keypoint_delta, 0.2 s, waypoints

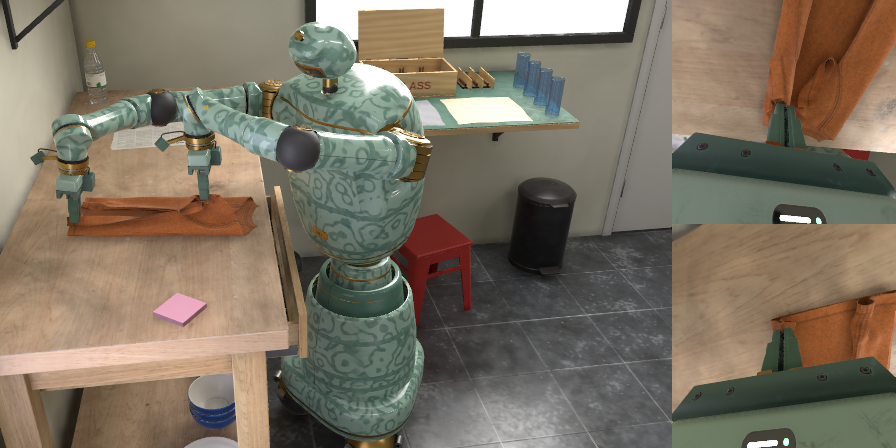R -603 810 1457, -13 99 -1, -4 0 100, 3. L -298 756 1478, 0 100 -1, -4 1 100, 2. Base. Camera 1737, 1 49 87, 100 -1 0

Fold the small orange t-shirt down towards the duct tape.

R497502506504502504504502495 L500508516500499497499499506
